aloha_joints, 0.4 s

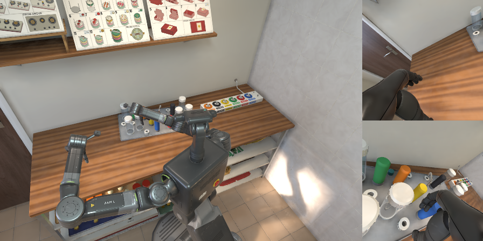R joints 72 3 -50 50 11 -112 96, 631 -161 955, 0 0 -100, 30 -96 0, 50, tips 14 15 124, 23 79 125, 6 80 125, -10 40 66, -22 39 59. L joints 119 67 -103 103 81 -70 39, 508 347 1107, 0 -1 -100, -100 0 0, 96, tips 15 12 123, 21 -106 124, 4 -106 125, -13 -107 122, -28 -104 102. Torso joints 306. Base. Camera -372 518 2064, 51 -54 -68, -70 -72 4
[2.082, 1.167, -1.797, 1.800, 1.413, -1.220, 0.672, 1.00, 0.015, 0.012, 0.123, 0.021, -0.106, 0.124, 0.004, -0.106, 0.125, -0.013, -0.107, 0.122, -0.028, -0.104, 0.102, 1.265, 0.059, -0.878, 0.880, 0.200, -1.949, 1.669, 0.52, 0.014, 0.015, 0.124, 0.023, 0.079, 0.125, 0.006, 0.080, 0.125, -0.010, 0.040, 0.066, -0.022, 0.039, 0.059, 0.306, 0.000, 0.000, 0.000]

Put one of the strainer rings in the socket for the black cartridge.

[2.081, 1.161, -1.797, 1.797, 1.413, -1.219, 0.673, 1.00, 0.015, 0.012, 0.123, 0.021, -0.106, 0.124, 0.004, -0.106, 0.125, -0.013, -0.107, 0.122, -0.028, -0.104, 0.102, 1.266, 0.061, -0.878, 0.873, 0.200, -1.944, 1.667, 0.52, 0.014, 0.014, 0.124, 0.023, 0.079, 0.125, 0.006, 0.080, 0.125, -0.010, 0.040, 0.066, -0.021, 0.040, 0.060, 0.306, 0.000, 0.000, -0.001]
